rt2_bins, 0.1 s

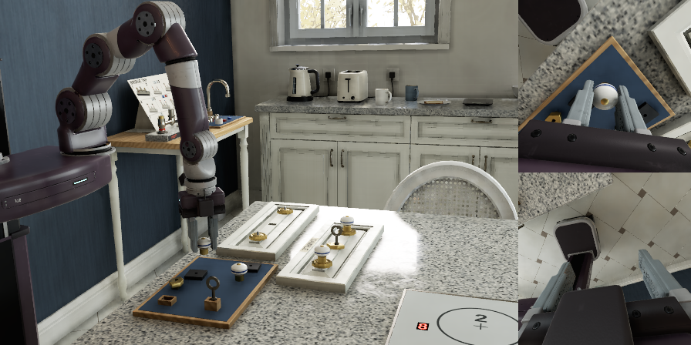R 289 -319 285, 0 0 -100, 0 -100 0, 94. L 393 186 64, -1 0 -100, 67 75 0, 33. Base. Camera 1188 -900 551, -50 84 -24, 86 50 -3

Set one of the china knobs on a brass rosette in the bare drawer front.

0 128 128 128 128 128 128 0 128 128 132 128 128 128 182 128 128 128
